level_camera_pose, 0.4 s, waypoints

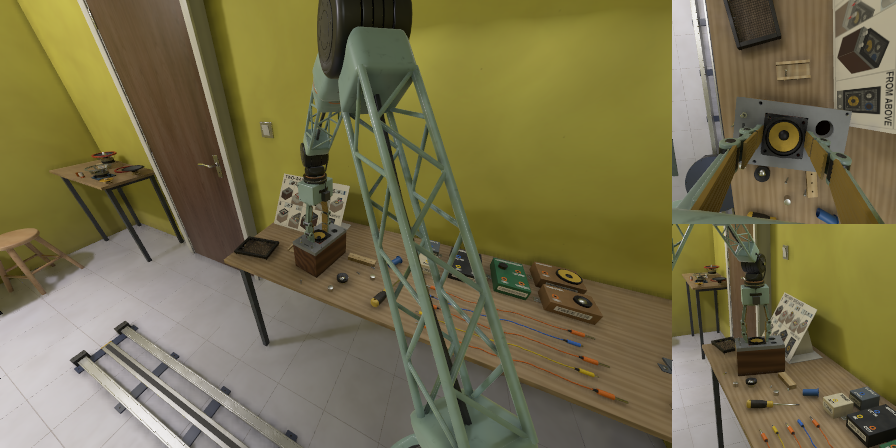R -77 558 812, 1 100 0, 61 0 79, 81. Base. Head -24 32. Camera 722, 0 54 84, 100 0 0
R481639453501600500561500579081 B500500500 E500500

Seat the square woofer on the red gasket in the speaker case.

R480638453501600500561500579076
